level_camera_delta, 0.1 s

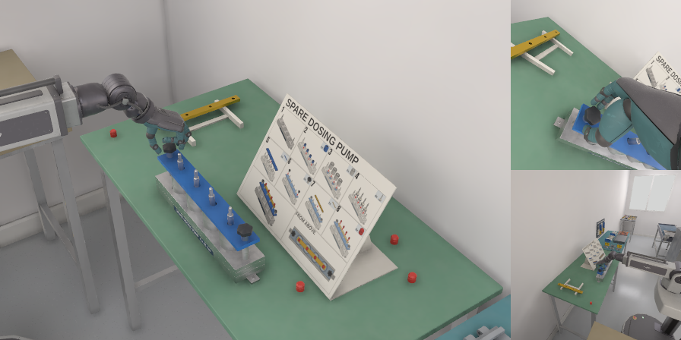R -228 1082 1450, 0 100 0, 90 1 43, 42, tips 15 19 122, 24 76 123, 6 76 123, -9 31 77, -18 33 69. Base. Camera 1220, -1 63 78, 100 1 0

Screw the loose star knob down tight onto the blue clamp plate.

R501499500501447500500t500500500i500499500m500500500r500500500l501500503 B500500500
